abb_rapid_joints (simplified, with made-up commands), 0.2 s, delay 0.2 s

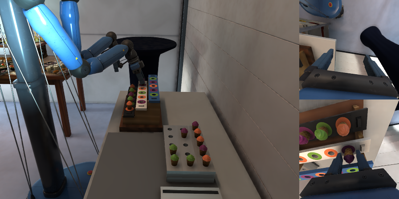R joints -50 22 85 -17 -91 47, 479 155 163, 39 1 -92, -1 100 0, 43. L joints 53 -9 124 7 -109 -51, 283 442 148, 15 1 -99, 0 100 1, 94. Torso joints 831. Base. Camera 540 -1088 638, -1 90 -44, 100 2 1
T_ROB_R: MoveAbsJ [-49.9,21.7,85.1,-17.2,-91.2,46.6], v10, fine, tool0;
T_ROB_R: g_MoveTo 42.7;
T_ROB_L: MoveAbsJ [53.0,-9.4,123.7,6.9,-108.9,-50.5], v10, fine, tool0;
T_ROB_L: g_MoveTo 94.0;
Set_torso [831.4];
Set_base [0.0,0.0,0.0];

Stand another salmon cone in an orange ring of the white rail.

T_ROB_R: MoveAbsJ [-49.9,22.4,87.8,-17.2,-94.5,45.6], v100, fine, tool0;
Set_base [0.0,0.1,0.0];
